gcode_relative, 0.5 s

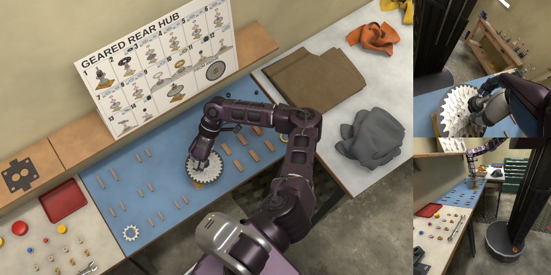R 391 -207 935, -1 4 -100, -34 94 4, 40, tips 12 13 105, 20 65 105, 5 66 105, -8 34 56, -18 33 51. Base. Camera 14 114 2256, 30 -26 -92, -67 -74 -1

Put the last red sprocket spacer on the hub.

G91 G1 X-3.2 Y0.7 Z9.3 A0.0 B0.0 C-2.7 S50.5
M100 (thumb) 0.0 -6.1 0.1
M100 (index) -0.1 5.8 0.0
M100 (middle) 0.0 5.1 -0.3
